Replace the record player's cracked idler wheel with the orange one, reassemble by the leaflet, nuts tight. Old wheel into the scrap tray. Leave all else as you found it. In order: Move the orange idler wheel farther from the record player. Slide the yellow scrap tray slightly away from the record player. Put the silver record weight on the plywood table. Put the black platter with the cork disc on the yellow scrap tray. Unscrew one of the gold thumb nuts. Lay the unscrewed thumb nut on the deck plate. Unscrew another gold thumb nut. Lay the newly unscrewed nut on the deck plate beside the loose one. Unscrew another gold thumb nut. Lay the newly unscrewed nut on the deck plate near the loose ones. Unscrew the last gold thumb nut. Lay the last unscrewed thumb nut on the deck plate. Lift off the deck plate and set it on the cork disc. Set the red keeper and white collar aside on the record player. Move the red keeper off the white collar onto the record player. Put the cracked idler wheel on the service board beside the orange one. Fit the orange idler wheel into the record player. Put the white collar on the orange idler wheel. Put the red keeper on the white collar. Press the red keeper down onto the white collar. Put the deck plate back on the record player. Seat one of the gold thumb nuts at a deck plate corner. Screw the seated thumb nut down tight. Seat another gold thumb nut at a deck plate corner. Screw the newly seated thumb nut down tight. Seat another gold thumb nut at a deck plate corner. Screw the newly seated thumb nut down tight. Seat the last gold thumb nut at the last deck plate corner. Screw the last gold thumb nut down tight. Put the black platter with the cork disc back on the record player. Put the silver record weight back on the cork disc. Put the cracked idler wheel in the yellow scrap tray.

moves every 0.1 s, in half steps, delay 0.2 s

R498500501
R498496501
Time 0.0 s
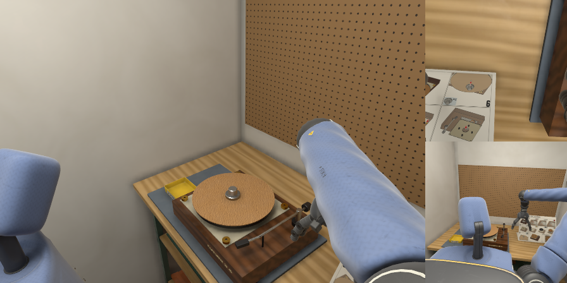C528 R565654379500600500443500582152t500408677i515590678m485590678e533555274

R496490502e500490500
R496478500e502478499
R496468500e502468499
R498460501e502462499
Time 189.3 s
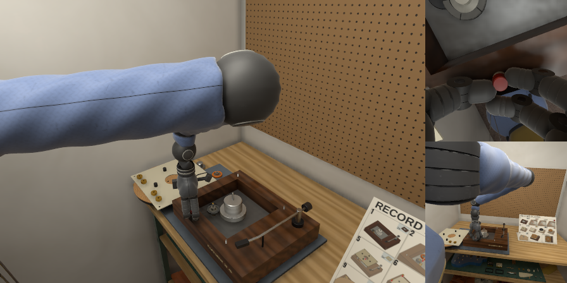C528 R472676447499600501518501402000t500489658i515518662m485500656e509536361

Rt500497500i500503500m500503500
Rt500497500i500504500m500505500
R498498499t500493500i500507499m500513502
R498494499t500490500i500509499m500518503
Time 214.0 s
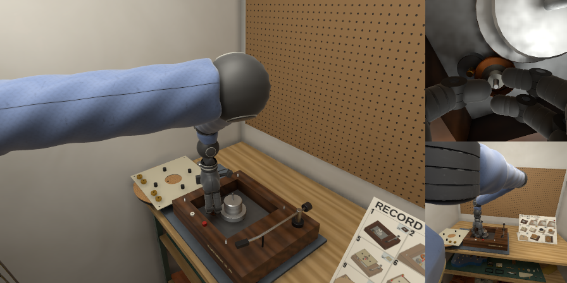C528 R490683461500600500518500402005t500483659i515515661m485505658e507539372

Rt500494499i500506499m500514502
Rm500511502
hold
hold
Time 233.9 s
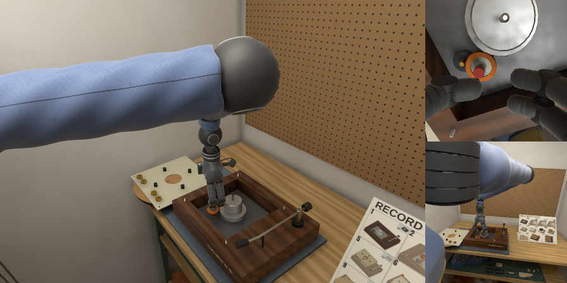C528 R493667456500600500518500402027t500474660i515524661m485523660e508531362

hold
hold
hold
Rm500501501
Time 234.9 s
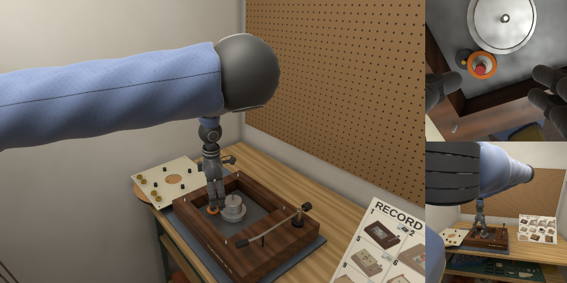C528 R493666456500600500519500402101t500438680i515561680m485561680e508530362

Rt500493498
hold
R496498502t500505500i500497500m500497500
R485490514t500513500i500488500m500489500
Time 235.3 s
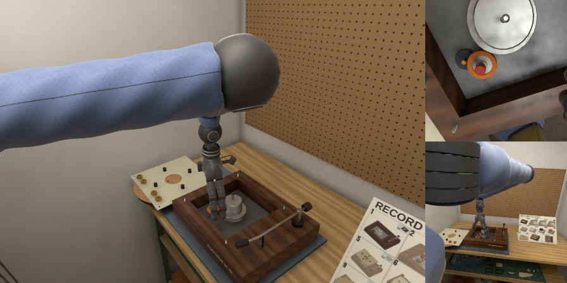C528 R493666456500600500519500402152t500409677i515590678m485590678e508530362

R475482529m500489500
R468480536t500510499i500490499m500490499
R464484536500502500500t500507499i500490499m500490499e492490536
R455488535500514500500t500506500i500489500m500489500e492494536
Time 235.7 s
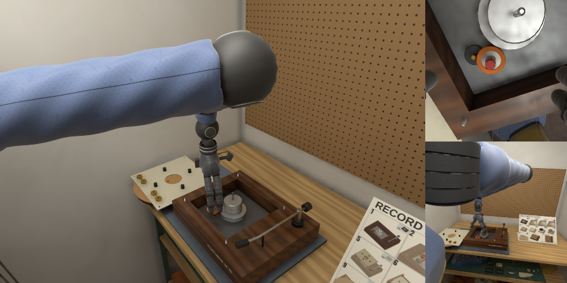C528 R490663460500600500519500402135t500421677i515578679m485579679e508529365

R448492534500526500500t500506500i500488500m500489500e492500536
R440498534500530500500t500506500i500488500m500488500
R440502532500532500500t500507500i500488500m500489500
R438504531500532500500t500508500i500490500m500489500
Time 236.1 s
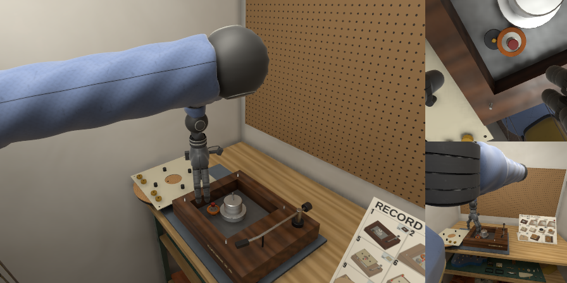C528 R481661468500600500506500400114t500429677i515565678m485566678e506528373

R439502533502532501500t500508500i500495500m500495500
R437502532500532500500t500509500i500497500m500496500
R438502531501532498500t500509500m500498500e485510548
R437502532501530498500t500499500i500496500m500496500e483506549
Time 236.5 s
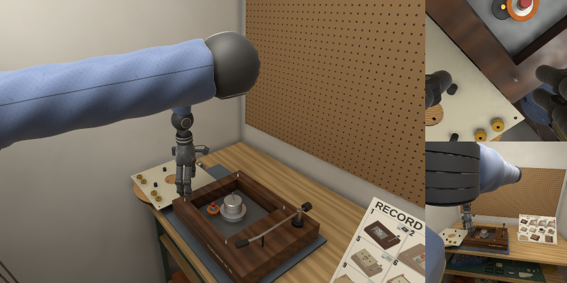C528 R468662475500600500482500402095t500438677i515555678m485555678e504531382

R437502532500530500500t500499500i500499500m500499500
R437504532502532501500t500499500i500499500m500499500
R438504531502532501500t500505500i500497500m500497500
R438502531500532500500t500501500i500501500m500499500
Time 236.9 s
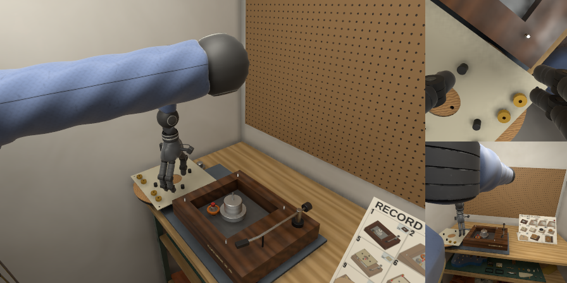C528 R456662482501600500459501409089t500441677i515552678m485553678e500533392

R437502532500532500500t500504500i500498500m500498500
R437504532500532500500t500502500i500502500m500502500e475510551
R437502532501530498500e476510549
R438502531501532498500e475516548
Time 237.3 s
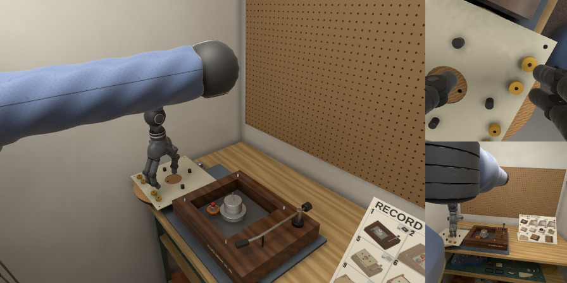C528 R443663488501600501438501421085t500444677i515551678m485551678e496538402

R442506528500532500500e474520545
R453518523500526500500e477522540
R464524517500518500500
R479530510
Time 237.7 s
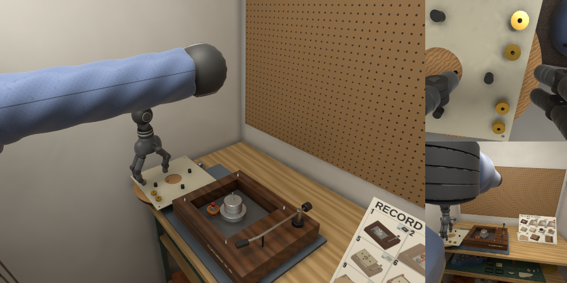C528 R431664495501600501422501438085t500445677i515553678m485553678e490540413

R487530505
R493532503
R497528501
R498518499
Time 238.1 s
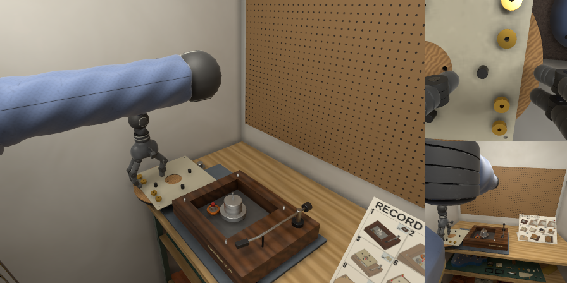C528 R427670497501600500418501442085t500445677i515553678m485553678e487545418

hold
hold
hold
R496512499t500505500i500495500m500495500
R496522499
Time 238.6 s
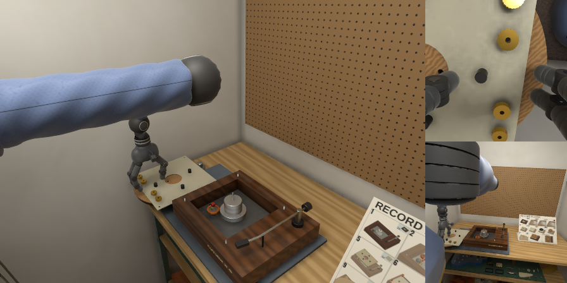C528 R427673497501600501418501442085t500445677i515553678m485553678e487548418

R493526500t500505500i500495500m500495500
R494522501t500505500i500495500m500495500
R496514499t500505500i500495500m500495500
Rt500505500i500495500m500495500
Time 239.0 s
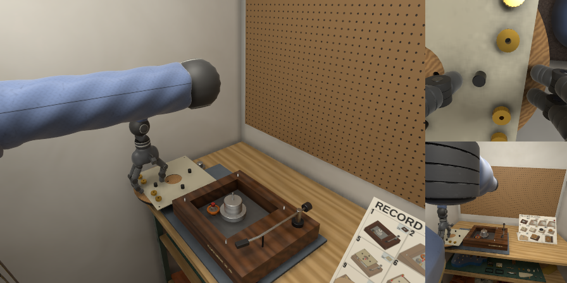C528 R426677497501600500418501442076t500450677i515549678m485549678e486550419

Rt500505500i500495500m500495500
Rt500505500i500495500m500495500
Rt500505500i500495500m500495500
Rt500505500i500495500m500495500
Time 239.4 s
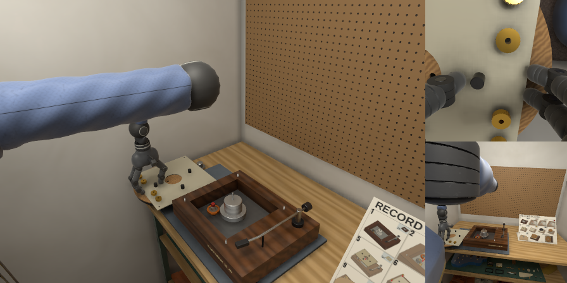C528 R426678497502600501418502442067t500454677i515543678m485543678e486551419

Rt500505500i500495500m500495500
Rt500505500i500495500m500495500
Rt500505500i500500499m500499500
Rt500501500i500499500
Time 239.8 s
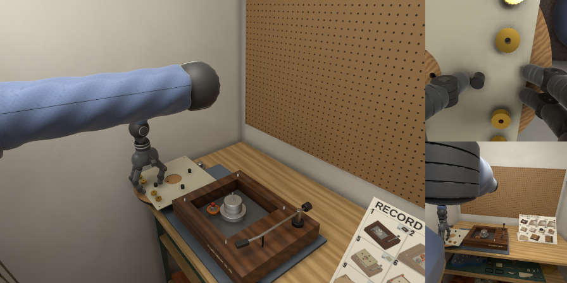C528 R426678497502600501418502442059t500458677i515539678m485539678e486551419

Rt500515496i500488497m500488497
Rt500529491i500476494m500476494
Rt500540485i500467490m500467490
hold
R500496500499500502500i500467490m500467489
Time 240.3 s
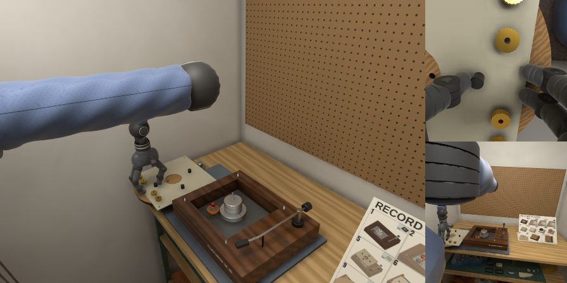C528 R426678497501600501418502442055t500461676i515538678m485538678e486551419

R499488502498500503500
R499484502497500505500m500466489
R499480502497502505500
R497482501500500500500
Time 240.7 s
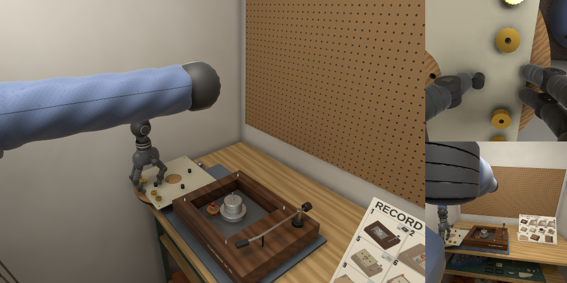C528 R426677497499600499418499442054t500462676i515539678m485539679e486551418

R496484499503500495500
R496482499506500492500
R496474499507500490500
R497458501e501466498
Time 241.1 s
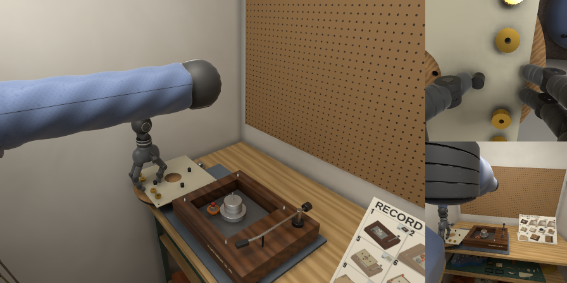C528 R426675497498600499418498442054t500462676i515539678m485539679e487550418

R498438499504500493500e503456499
R500430500
R502436494e497426501
R513438487e501414491
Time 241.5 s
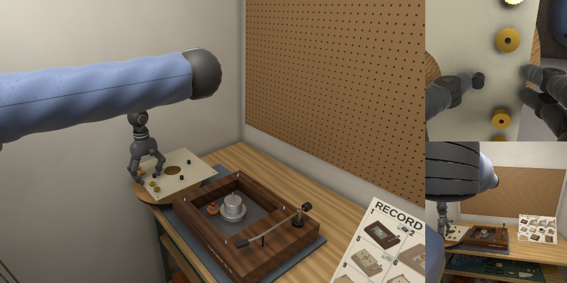C528 R426665497501600501418502442054t500462676i515539678m485539679e487544417

R527448475e516442470
R540466462e529474450
R550484454e531484444
R554496449e532492439
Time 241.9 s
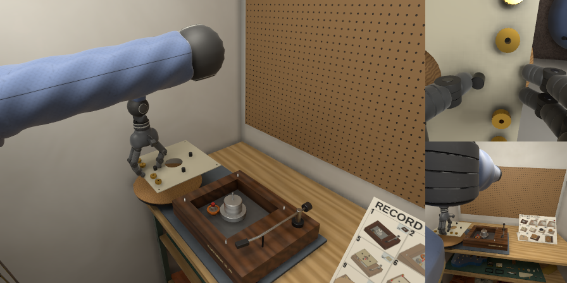C528 R431654493501600501418502442054t500462676i515539678m485539679e489531414

R554494452e530492438
R553496451e528490437
R554496452e527492436
R555494451e526492433
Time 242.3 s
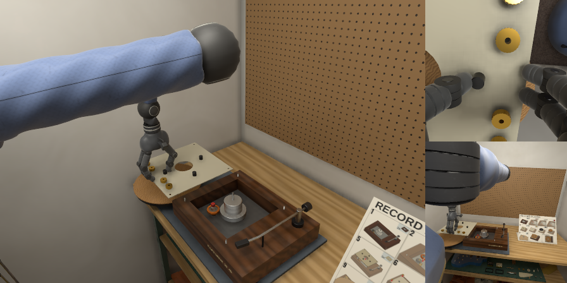C528 R443654483501600501418501442054t500462676i515539678m485539679e496529400

R553494451e524496436
R553494451e521498437
R554496452503500495500e520496431
R555498451e517496432
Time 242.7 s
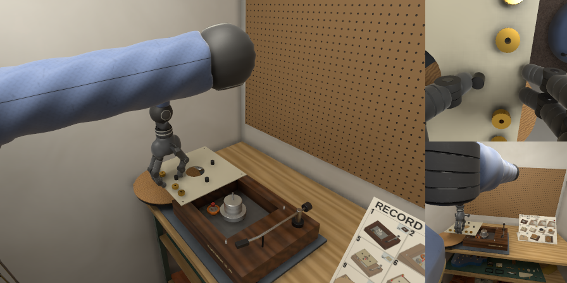C528 R455653472501600501418501442054t500462676i515539678m485539679e502528386

R554494449e515494435
R553494451e514494432
R554496449e512498433
R554496449502502494500e511502435
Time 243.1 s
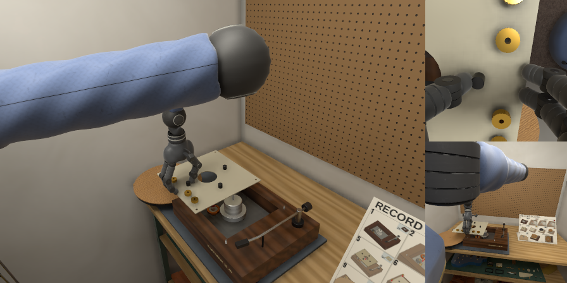C528 R467654462501600501418502442054t500462676i515539678m485539679e506528372

R555492451e509498434
R553494451503500495500e506498434
R551496453e506500431
R544500460e504504445
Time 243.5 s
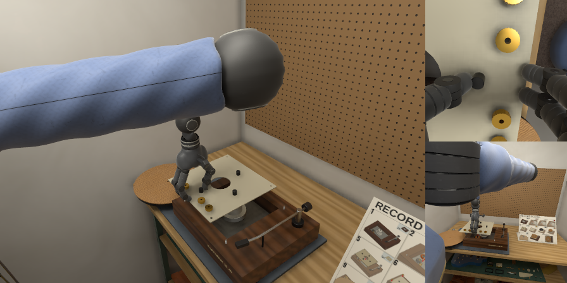C528 R480654451502600501418502443054t500462676i515539678m485539679e509528357

R534510468e501508462
R517520482
R504526493e502528489
R497528501t500537486i500466488
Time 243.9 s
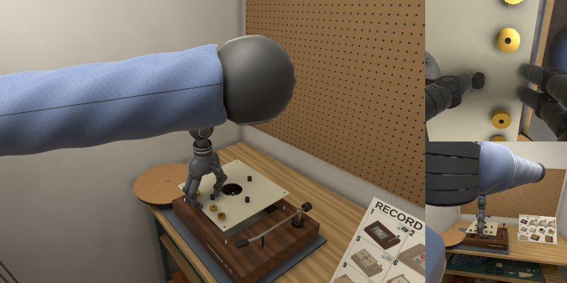C528 R489656443502600501418502443054t500462676i515539678m485539679e510529346

R497530501
R496530499
R496524499
R498512499
